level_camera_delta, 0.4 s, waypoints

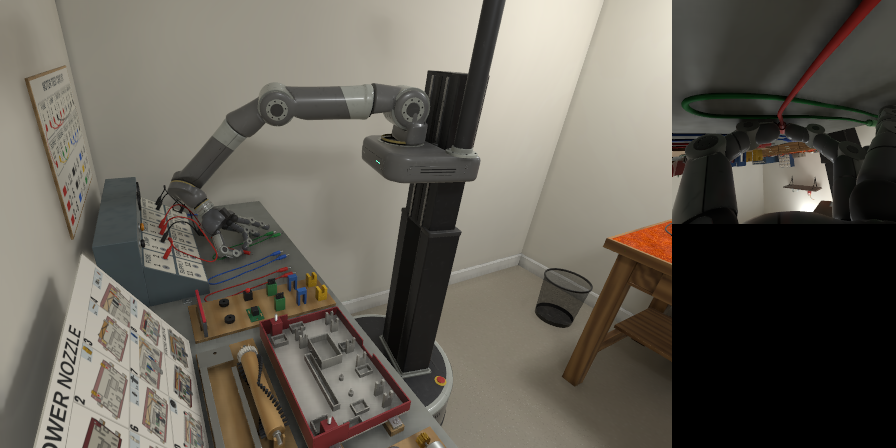R -267 601 1026, 68 73 -13, 34 -14 93, 5, tips 0 -18 156, 30 121 160, 0 11 160, -30 121 160. Base. Camera 609, 3 43 90, 100 -6 0

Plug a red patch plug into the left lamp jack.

R501486502501500499495t500502500i500488509m500497499r500488509 B500500500
